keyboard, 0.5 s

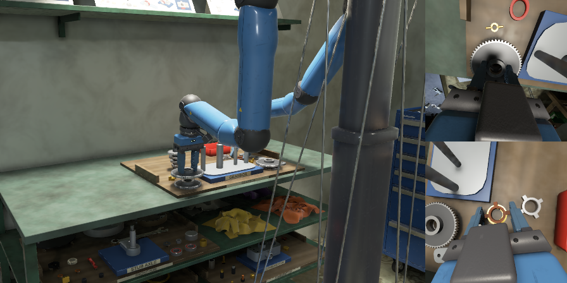R 118 446 1694, -39 79 -48, -77 0 64, 57. L -83 408 1381, -6 99 8, 82 0 57, 42. Base. Camera 483, 0 22 98, 100 -1 0

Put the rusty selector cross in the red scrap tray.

R> a2 f2 s4 q1 x10 L> x10
